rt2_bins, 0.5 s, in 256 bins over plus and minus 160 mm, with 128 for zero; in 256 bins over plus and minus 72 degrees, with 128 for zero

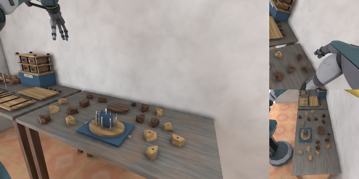R 561 371 510, 0 1 -100, 82 57 0, 96, tips 15 -12 123, 21 106 124, 4 106 125. Base. Camera 106 -430 514, 79 51 -34, 55 -83 3

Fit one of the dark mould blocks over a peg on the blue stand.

0 128 128 128 128 128 128 0 128 128 128 128 128 128 128 128 128 206 136 149
